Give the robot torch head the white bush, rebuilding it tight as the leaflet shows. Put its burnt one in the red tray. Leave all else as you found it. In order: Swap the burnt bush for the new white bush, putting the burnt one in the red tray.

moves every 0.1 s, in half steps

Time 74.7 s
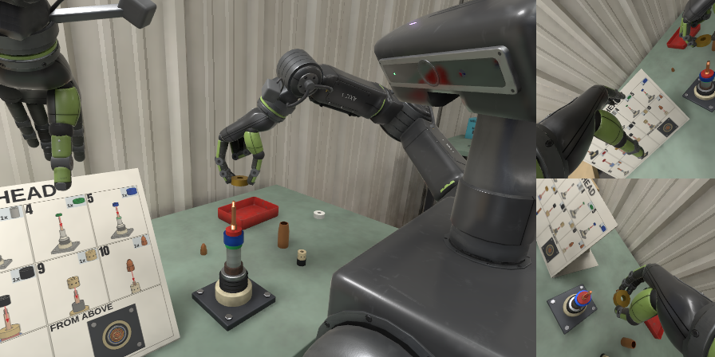C518 R489548397500600500405500530028t515522624i524565625m506565625r490542556l478542551e578520425 L443529342500600500541500409096t515512623i521394624m504394625r487393622l472396602e452512250

R507582556500510500500e527542523
R507590550500510502500e525540519
R507590550500510502500
R509590549500510500500
R509590549502510500500
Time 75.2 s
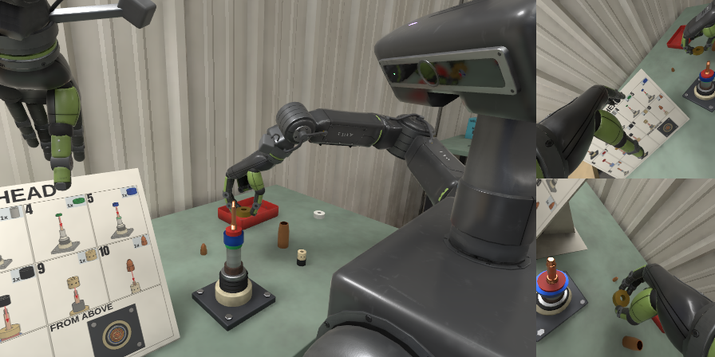C518 R490570411500600500407500538027t514523624i524565625m506564625r490542556l478542551e585532431 L443529342500600500541500409096t515512623i521394624m504394625r487393622l472396602e452512250

R507590550502510500500
R506590548500508500500
R505586540500508500500
R506578529
R504560516
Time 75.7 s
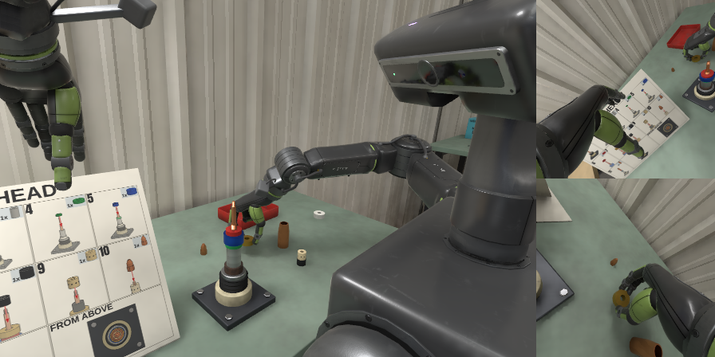C518 R491596423501600500411501545027t514523624i524565625m506564625r490542556l478542551e587545434 L443529342500600500541500409096t515512623i521394624m504394625r487393622l472396602e452512250

R503540506500502502500e502512502
R502518500e500502500
hold
hold
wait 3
R500500500
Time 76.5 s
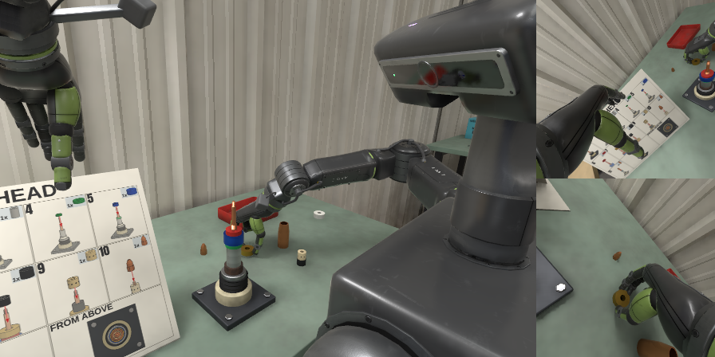C518 R491602424500600500411500546027t514523624i524565625m506564625r490542556l478542551e587546434 L443529342500600500541500409096t515512623i521394624m504394625r487393622l472396602e452512250

R500504500
R502506498
R502504498
R502504500
R502506500
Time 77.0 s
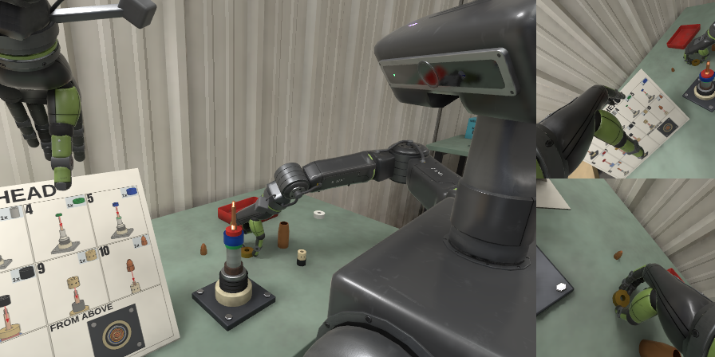C518 R491603424500600500411500546027t514523624i524565625m506564625r490542556l478542551e587547434 L443529342500600500541500409096t515512623i521394624m504394625r487393622l472396602e452512250

R502498500
hold
hold
hold
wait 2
Rt501508499i499496499m500497499
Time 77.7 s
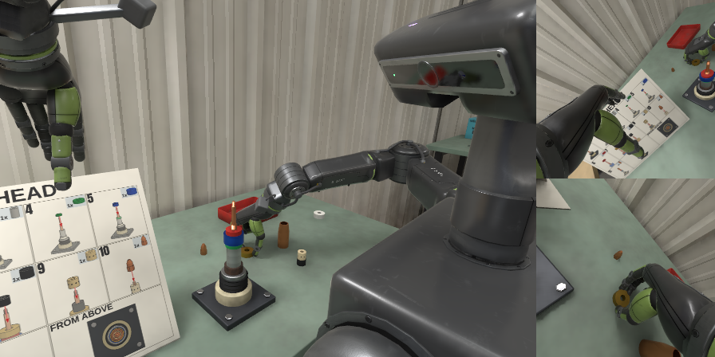C518 R491603424500600500411500546027t514523624i524565625m506564625r490542556l478542551e587547434 L443529342500600500541500409096t515512623i521394624m504394625r487393622l472396602e452512250

R502496500t500501500i500499500m500499500
Rt500498500i500502500m500502500
R502494500t500496500i500504500m500504500
R502480500t500492500i500512500m500513500r500499502l500499501
R502464498t501488500i500515500m500516500r500500504l500499503
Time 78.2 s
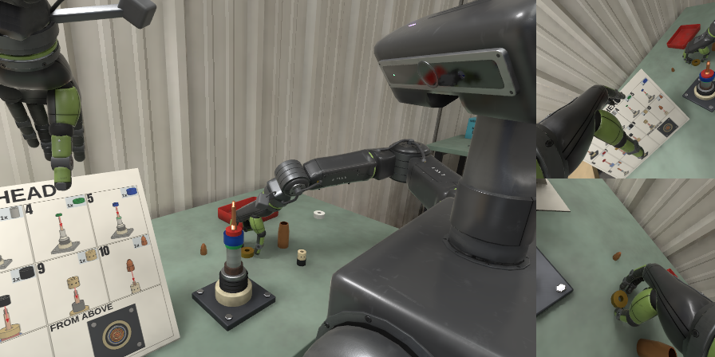C518 R491600424500600500411500546041t514516624i524573626m506572625r490541557l478541551e587546434 L443529342500600500541500409096t515512623i521394624m504394625r487393622l472396602e452512250

R501456492496498501500t501493500i500511500r500499503
R502458482490496503500t501498500r500499506l501499506
R504460471485494506500m501501500r500499505l500500504
R507462461479492509500
R506462455475492511500r500500502l500500502
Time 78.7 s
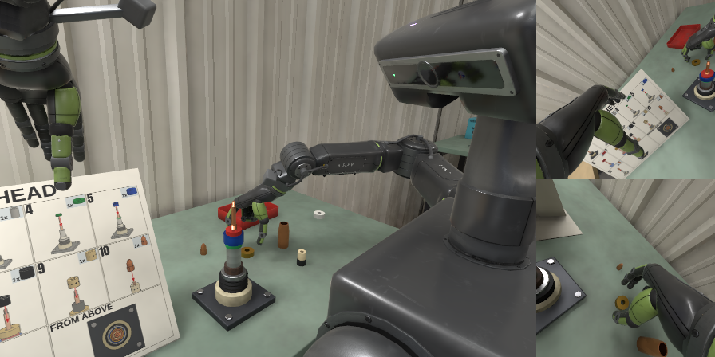C518 R492590416495599487409501541054t515512624i524581626m506581625r490540564l478540557e590544434 L443529342500600500541500409096t515512623i521394624m504394625r487393622l472396602e452512250

R504462453475492511500r500500502
R504464455475490509500
R504462453473490510500
R506462453473490510500l501499501
R504464453475490511500
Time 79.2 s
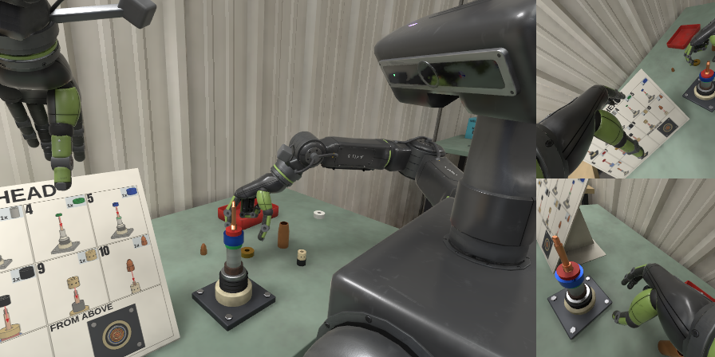C518 R493580403488592463406501533054t515512624i524581626m507581625r490540566l479539559e595545434 L443529342500600500541500409096t515512623i521394624m504394625r487393622l472396602e452512250

R502472453479492509500
R497478450481494507500
R493492444487496506500e488494500
R489502445e480494501
R487508447e474494501
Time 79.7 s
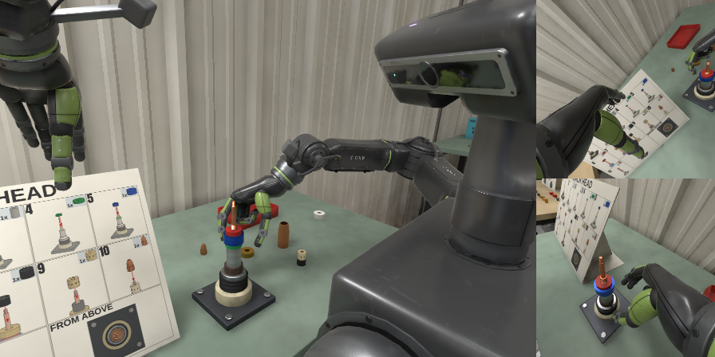C518 R491577389485587453404500529054t515512624i524581626m507581625r490540566l479539560e593545434 L443529342500600500541500409096t515512623i521394624m504394625r487393622l472396602e452512250

R485510451e468494500
R488506459e472494500
R492502471e480492499
R498500484
hold
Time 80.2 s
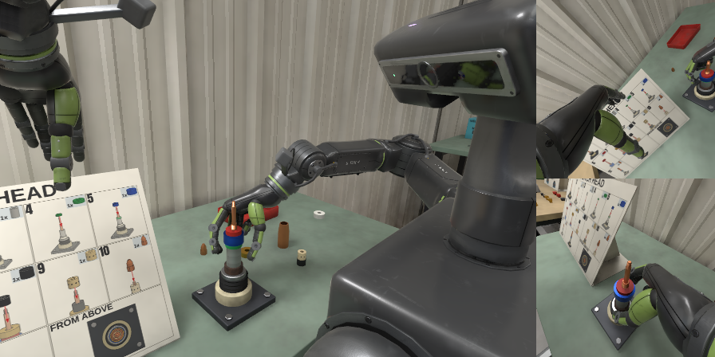C518 R488579381486587453404500529054t515512624i524581626m507581625r490540566l479539560e586543434 L443529342500600500541500409096t515512623i521394624m504394625r487393622l472396602e452512250

R502498500498500500500
hold
hold
R500498502t500505500i499495500m500495500
hold
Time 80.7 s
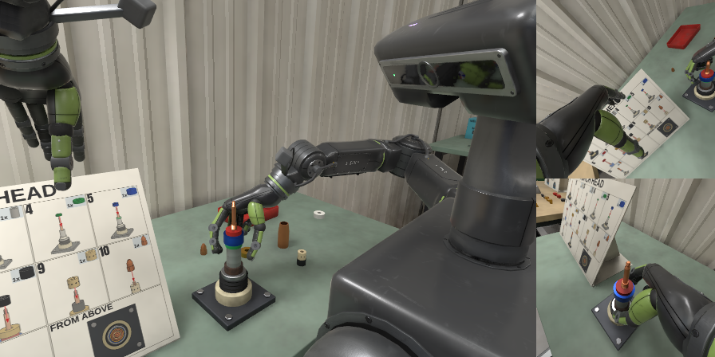C518 R488579381485586452404500529052t515513624i524580626m507580625r490540566l479539560e587543434 L443529342500600500541500409096t515512623i521394624m504394625r487393622l472396602e452512250

R502498502t500505500i500495500
Rt500504500i500495500m500496500
Rt500504500i500495500m500496500
Rt500504500i500494500m500496500
Rt500504500i500494500m500496500
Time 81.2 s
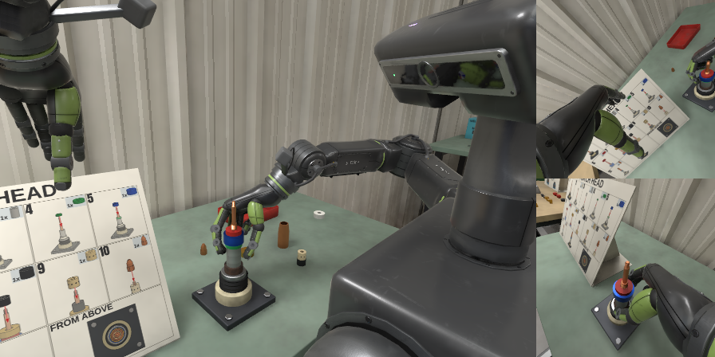C518 R488579381485586452404500529036t515521624i524571626m507572625r490540566l479539560e587544434 L443529342500600500541500409096t515512623i521394624m504394625r487393622l472396602e452512250

Rt500504500i500494500m500496500
Rt500504500i500494500m500496501
Rt500504500i500494500m500496500
Rt499505500i500494500m500495500
Rt499505500i500499500m500494500
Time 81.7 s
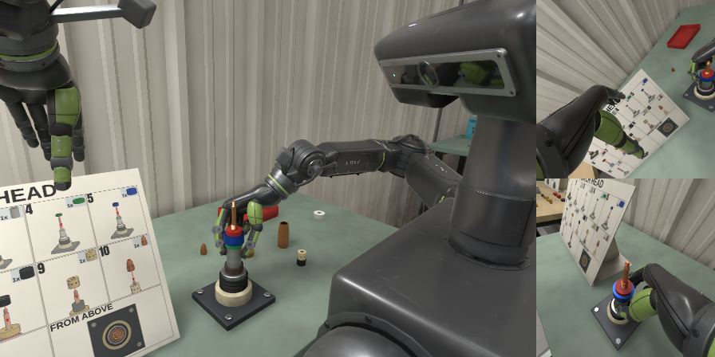C518 R488579381485586452404500529024t515526625i524564626m507566625r490540566l479539560e587544434 L443529342500600500541500409096t515512623i521394624m504394625r487393622l472396602e452512250

Rt500502500
R502498500t500500499m500495500
Rt500507498i499493498m500498498
Rt501514496i499490497m499495497r500500497l500500498
R502498500l501500497
Ri499492498r500500497
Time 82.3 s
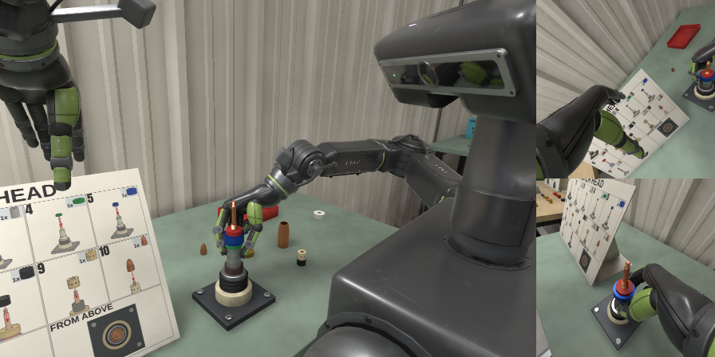C518 R488579381486586452404500529020t515528624i524562625m506563625r490540563l479539557e587544434 L443529342500600500541500409096t515512623i521394624m504394625r487393622l472396602e452512250

Rt501513497m500495498r500500497l501501497
R502496500r500500497
R502484500t501514497m500494498l500500498
R502470502i498492498r500500497l500500498
R502452502t502516496i498491497m500493497l500500498
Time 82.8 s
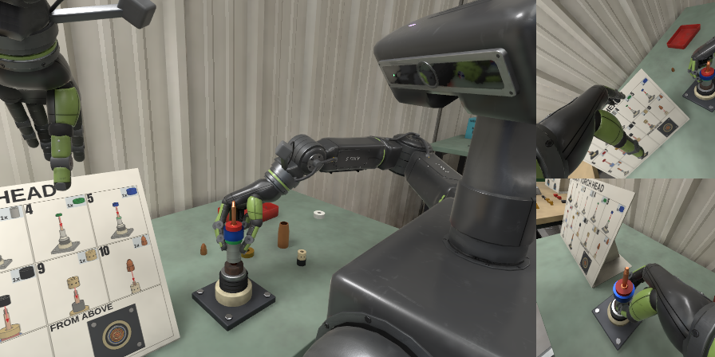C518 R488575381486586452404500529020t515528624i524562626m506564625r490540560l479540554e587542433 L443529342500600500541500409096t515512623i521394624m504394625r487393622l472396602e452512250

R502440502i498490497r500501497l500501498
R502434502t502517495m500492497l500501498
R500434502
R500434502r499501499l500501499
R502434502l500501499
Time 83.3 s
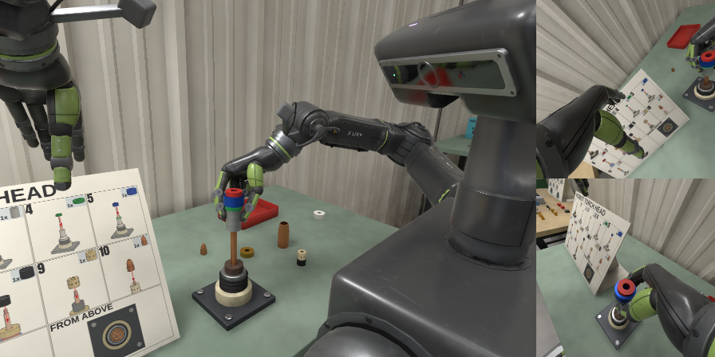C518 R488558381486586452404500529020t515528624i524562626m506563625r490541557l478541552e586536432 L443529342500600500541500409096t515512623i521394624m504394625r487393622l472396602e452512250

R502434500e495468491
R502434500r500501499e497468490
R502440500e495472491
R502448500
R505458505
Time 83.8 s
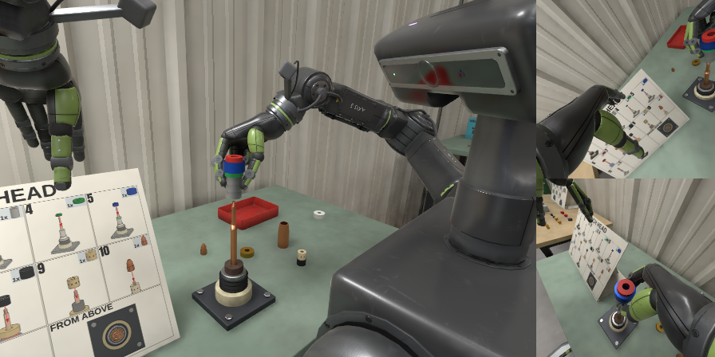C518 R488543381486587452404500529020t515528624i524562626m506563625r490542556l478542551e584529430 L443529342500600500541500409096t515512623i521394624m504394625r487393622l472396602e452512250

R510468515
R522482529
R532492542
R537504550
R537514552500502500500
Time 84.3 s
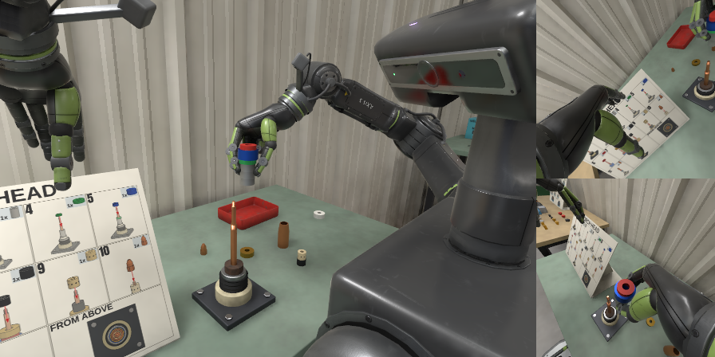C518 R495541391485586452404500529020t515528624i524562626m506563625r490542556l478542551e590531431 L443529342500600500541500409096t515512623i521394624m504394625r487393622l472396602e452512250

R532532544
R525548533500504500500
R519562524500506500500e539528503
R517568520502506500500
R517572518502506500500
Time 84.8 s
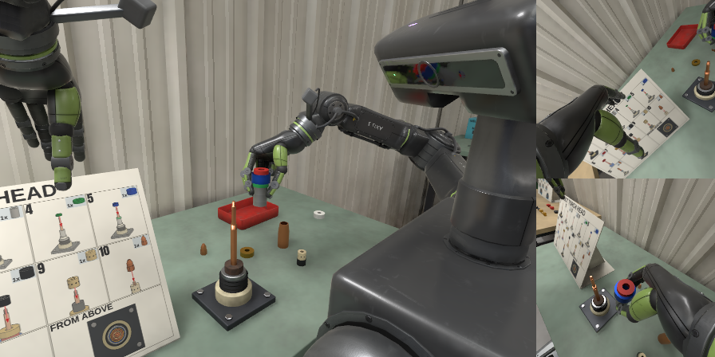C518 R500555399483587453406500533020t515528624i524562626m506563625r490542556l478542551e601539432 L443529342500600500541500409096t515512623i521394624m504394625r487393622l472396602e452512250

R517572518500508500500
R517572518500508500500
R517572518500508500500
R515570518500506500500
R515570518500506500500
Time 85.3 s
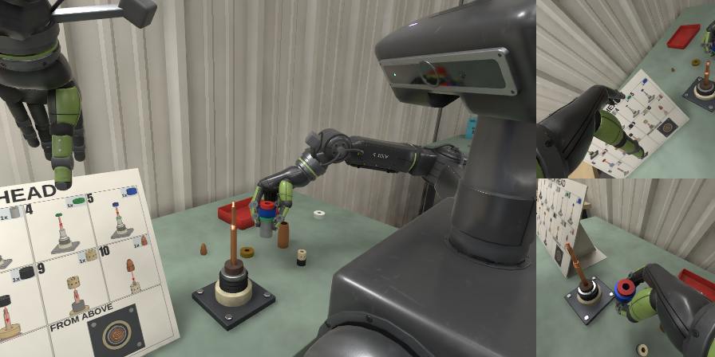C518 R504577404480586454408500540020t515528624i524562626m506563625r490542556l478542551e609549432 L443529342500600500541500409096t515512623i521394624m504394625r487393622l472396602e452512250

R514570516500506500500e526522495
R512568511500506500500e522516495
R507560507
R504556501
R502546500
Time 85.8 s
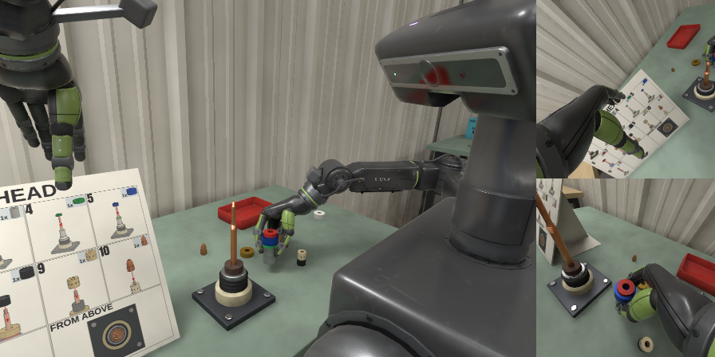C518 R505594407478586454410500543020t515528624i524562626m506563625r490542556l478542551e614554431 L443529342500600500541500409096t515512623i521394624m504394625r487393622l472396602e452512250

R502534500
R502516500
R502504500
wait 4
R500496500
R498496498
